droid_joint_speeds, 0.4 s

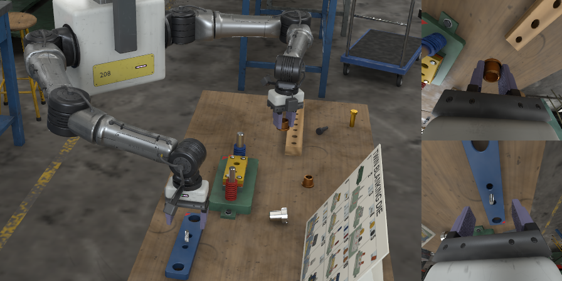R joints 88 16 -98 54 93 -82 -99, 680 -131 86, 0 0 -100, -68 -73 0, 72. L joints 91 64 -93 112 89 -88 36, 472 334 138, 0 1 -100, 21 98 0, 30. Torso joints 317. Base. Camera 1745 -788 1003, -72 49 -49, 55 84 3

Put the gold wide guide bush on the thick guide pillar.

[-0.02, -0.01, 0.00, -0.01, -0.01, 0.02, 0.00, 0.23, 0.04, -0.38, 0.10, 0.24, 0.08, -0.10, 0.62, 1.00, 0.012, 0.000, 0.000, 0.000]
